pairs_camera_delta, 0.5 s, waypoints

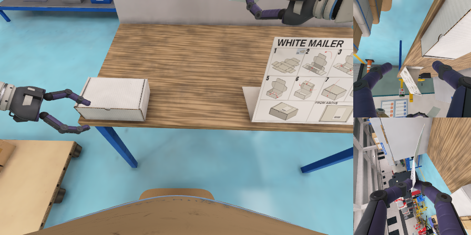R 176 -289 366, -55 -55 63, -7 78 62, 0, tips 0 -5 145, 0 6 146. L -262 -9 449, 68 23 70, -26 -82 52, 70, tips 0 43 145, 0 -43 145. Base. Head 0 57. Camera 538, 0 -54 -84

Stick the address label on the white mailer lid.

R: position x=+0 y=+1 z=-1 thumb thumb_x=+0 thumb_y=+14 thumb_z=-8 index index_x=+0 index_y=-21 index_z=-13 | L: position x=+0 y=+0 z=-1 rotation rx=-0.1 ry=+0.1 rz=+0.2 grip=-1 thumb thumb_x=+0 thumb_y=-1 thumb_z=+0 index index_x=+0 index_y=+1 index_z=+0 | base forward=-17 left=+131 turn_left=-1.6
